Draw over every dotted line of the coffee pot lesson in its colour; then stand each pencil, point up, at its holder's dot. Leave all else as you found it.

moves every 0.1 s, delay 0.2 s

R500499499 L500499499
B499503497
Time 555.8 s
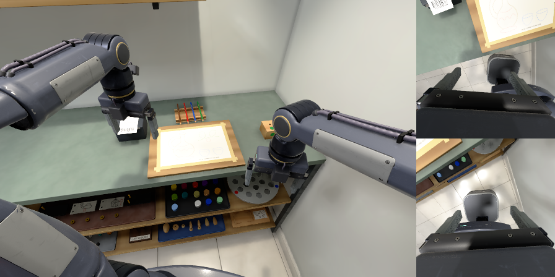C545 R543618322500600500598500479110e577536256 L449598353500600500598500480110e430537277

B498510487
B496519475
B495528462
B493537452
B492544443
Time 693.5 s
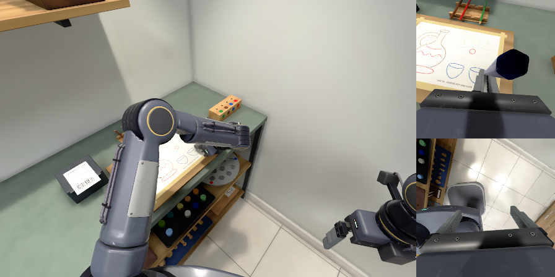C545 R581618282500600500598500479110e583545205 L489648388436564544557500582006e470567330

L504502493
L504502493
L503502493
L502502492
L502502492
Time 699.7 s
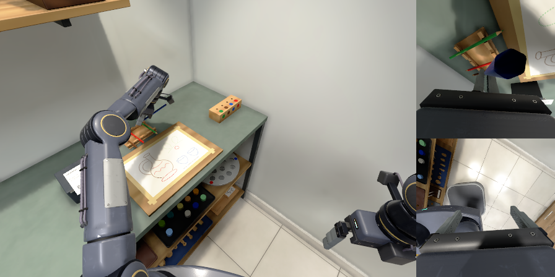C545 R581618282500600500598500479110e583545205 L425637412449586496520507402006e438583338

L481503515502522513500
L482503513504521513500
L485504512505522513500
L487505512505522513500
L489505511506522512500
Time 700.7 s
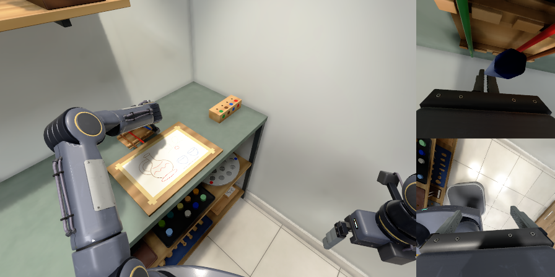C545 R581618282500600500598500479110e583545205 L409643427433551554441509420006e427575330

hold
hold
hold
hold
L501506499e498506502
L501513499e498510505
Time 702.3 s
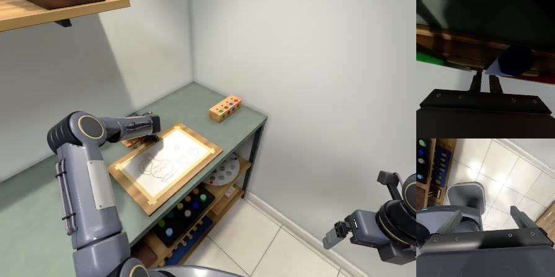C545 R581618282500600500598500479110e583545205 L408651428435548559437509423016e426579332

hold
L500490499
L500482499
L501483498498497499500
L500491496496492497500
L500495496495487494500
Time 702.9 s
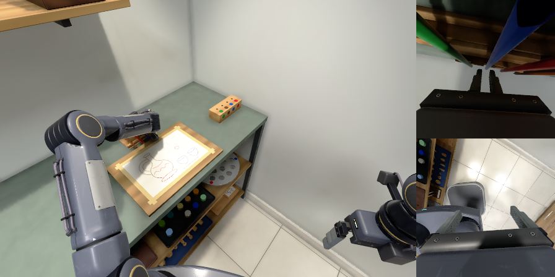C545 R581618282500600500598500479110e583545205 L408648427435548559437509423016e426577330

L501496495493484492500
L502497493492481490500
L503498491492479489500
L504497491492478488500
L505497488493478488500
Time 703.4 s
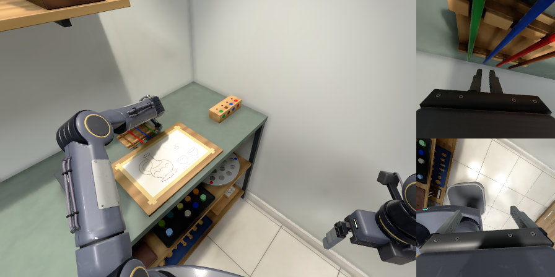C545 R581618282500600500598500479110e583545205 L408645425430562536459506409016e430580334

L507497477495478488500
L508496466496478488500e496502500
L509496464497477488500
L510497466498477488500
L512496470499477488500
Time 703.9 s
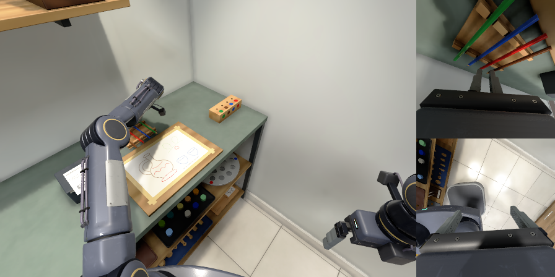C545 R581618282500600500598500479110e583545205 L412644415440580499500499400016e435587339

L512496473499476489500
L512497476500476489500
L513497480501476489500
L514496484502476490500
L514496488502475491500
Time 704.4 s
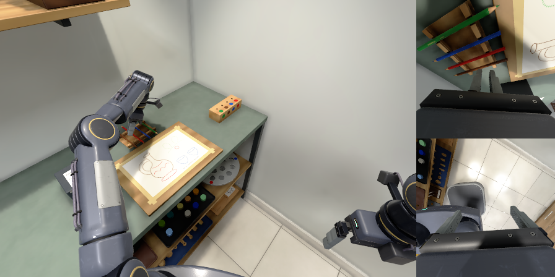C545 R581618282500600500598500479110e583545205 L419642400465590476542492410016e430585336

L513496492502475492500
L513497495503475492500
L513497498503475492500e488503496
L511497500503475493500
L510498503503475494500
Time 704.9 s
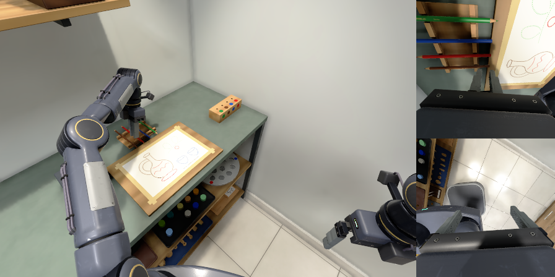C545 R581618282500600500598500479110e583545205 L426641394493595470576486437016e425584334

L510497506503474495500
L510497508503474495500
L508498509502474496500
L506498510502474496500
L505499512502474496500
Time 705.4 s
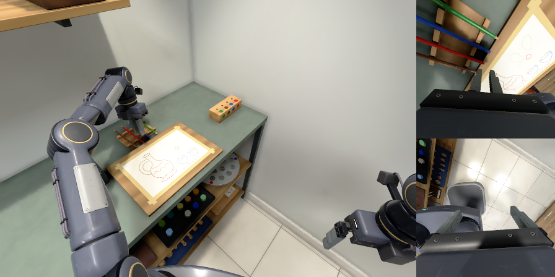C545 R581618282500600500598500479110e583545205 L432640397517596478595479478016e420584331

L504499514502475496500
L504499515502474496500
L503499516501474496500
L502499516501474496500e494504498
L502501513501474496500
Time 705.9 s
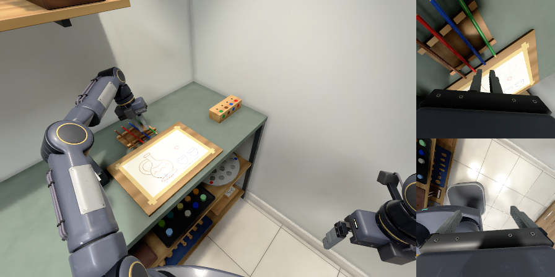C545 R581618282500600500598500479110e583545205 L435640405531595493593471525016e417585330

L502501507502475496500
L503501504502477497500
L502501501501482497500
L502502500501487498500
L501502499501492499500
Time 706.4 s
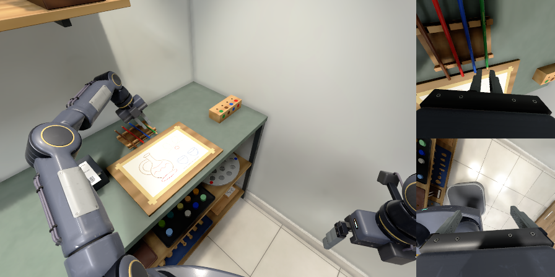C545 R581618282500600500598500479110e583545205 L436640411536592512569465563016e412582326

L501501499501496499500
hold
L501499499500500500500
hold
L501500499
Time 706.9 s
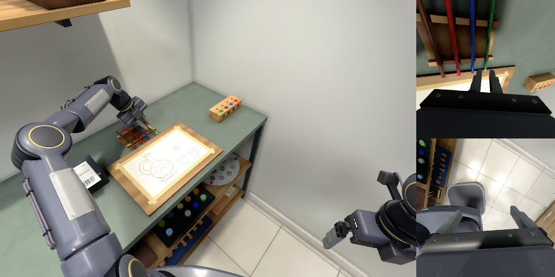C545 R581618282500600500598500479110e583545205 L436642411537591518559462572016e410580323

L503508501
L507516502
L510521503
L510522503
L507516502
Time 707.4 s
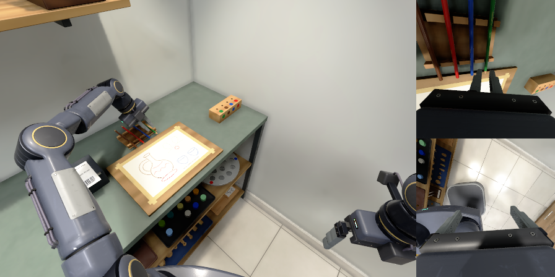C545 R581618282500600500598500479110e583545205 L438645412537591518559463572016e410581324

L504509501
L501503500
hold
hold
L500498499500500500484
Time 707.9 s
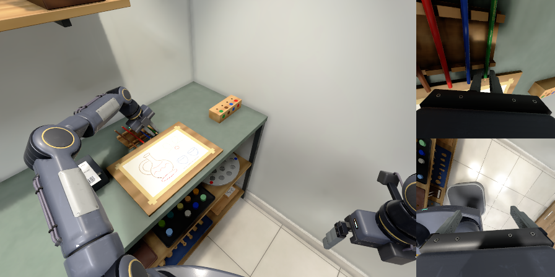C545 R581618282500600500598500479110e583545205 L441653413537591518559463572016e411585326

hold
hold
hold
hold
hold
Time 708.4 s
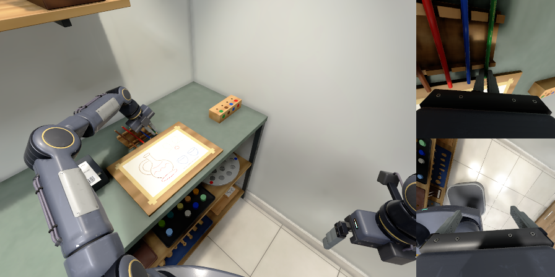C545 R581618282500600500598500479110e583545205 L441653413537591517559463572006e411585326

L500492499
L500485499
L501483497499497501500
L503485494498493501500
L506486489497488501500
L509486482495484501500e500477486
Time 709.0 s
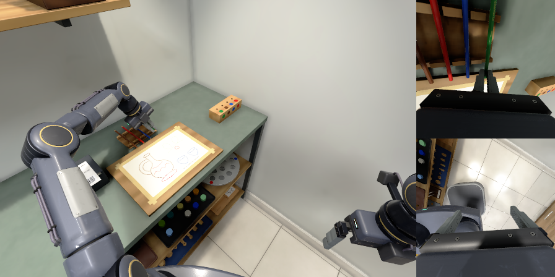C545 R581618282500600500598500479110e583545205 L441648412535592518557464574006e412582325

L513486473494481501500e501472481
L517488466493479501500
L521490460493478501500
L523492455492478500500
L524495453492478499500
